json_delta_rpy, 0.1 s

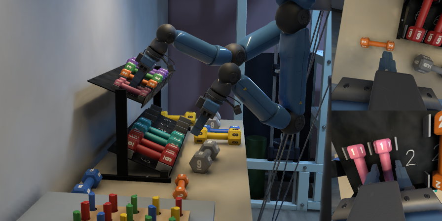R 641 266 340, 54 9 -84, 16 -99 0, 38. L 366 401 211, 47 9 -88, 20 -98 0, 0. Base. Camera 14 1806 587, 30 -93 -21, -95 -31 0

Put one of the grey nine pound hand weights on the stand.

{"right": {"position": {"x": -7.5, "y": -1.8, "z": 10.0}, "rotation": {"roll": 0.1, "pitch": 0.1, "yaw": 0.5}}}
